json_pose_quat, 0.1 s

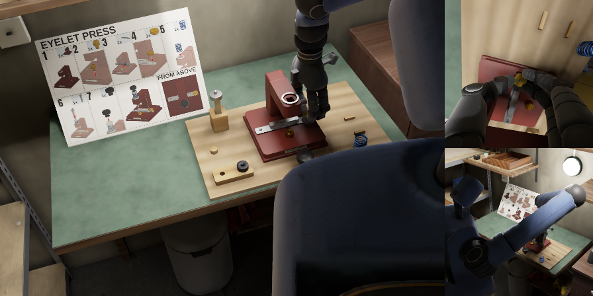R 664 121 64, 0 0 -100, -85 -52 0, 12, tips 0 -18 176, 15 16 177, -15 16 177. Base. Camera -296 183 932, 68 13 -72, 9 -99 -9
{"arm": {"position": [0.664, 0.121, 0.064], "rotation": [0.001, 0.873, -0.488, -0.001], "gripper": 0.012, "thumb": [0.000, -0.018, 0.176], "index": [0.015, 0.016, 0.177], "middle": [-0.015, 0.016, 0.177]}, "base": [0.000, 0.000, 0.000]}

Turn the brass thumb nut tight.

{"arm": {"position": [0.664, 0.121, 0.065], "rotation": [0.001, 0.864, -0.504, -0.001], "gripper": 0.000, "thumb": [0.000, 0.007, 0.163], "index": [0.015, -0.003, 0.169], "middle": [-0.015, -0.004, 0.169]}}
